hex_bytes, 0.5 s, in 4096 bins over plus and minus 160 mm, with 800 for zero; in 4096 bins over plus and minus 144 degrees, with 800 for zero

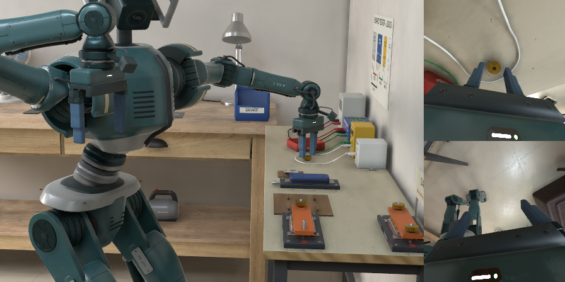R -207 266 1300, 0 100 0, -50 0 -87, 110. L 323 536 2288, 1 100 0, -72 1 -69, 44. Base. Camera 1362, 0 21 98, 100 -1 0

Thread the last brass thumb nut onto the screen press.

8008008008008008000007F88008648007FE800A19800800800
